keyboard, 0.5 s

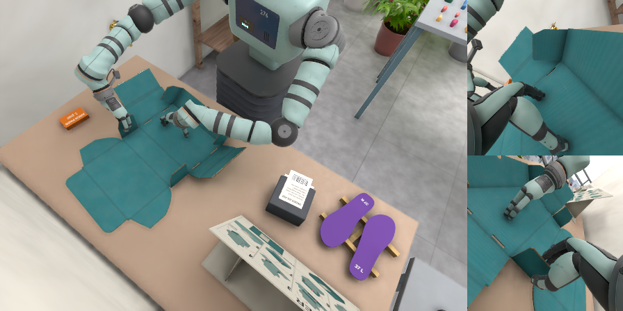R -345 783 584, -11 99 -2, 71 7 -70, 26, tips 13 20 104, 18 59 105, 3 59 105. L -168 832 605, -3 100 1, 83 3 -55, 81, tips 13 9 102, 18 -89 104, 3 -90 105. Base. Camera 1645, 5 86 51, 100 -6 0

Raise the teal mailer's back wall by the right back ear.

R> a1 s2 q1 x11 thumb 0 4 0 index 0 -6 0 middle 0 -5 0 L> x10
